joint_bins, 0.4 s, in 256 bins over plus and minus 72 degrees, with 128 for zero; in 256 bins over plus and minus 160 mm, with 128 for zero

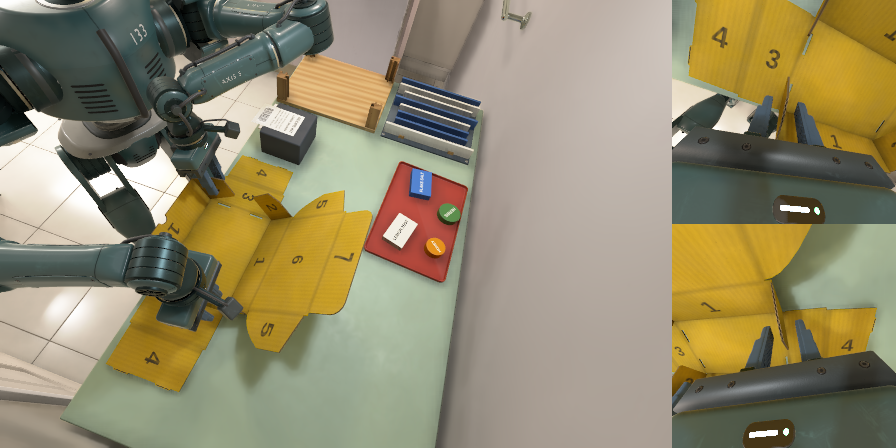R joints 91 29 -83 73 -87 91 -168, 565 -146 934, 2 13 -99, 52 -85 -10, 32. L joints 108 17 -98 121 92 -86 137, 346 25 928, 22 8 -97, 56 -83 6, 32. Torso joints 317. Base. Camera 804 -179 1554, -28 44 -85, 72 68 12

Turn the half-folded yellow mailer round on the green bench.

126 128 127 128 127 126 128 74 127 128 127 128 127 129 128 74 128 128 128 128
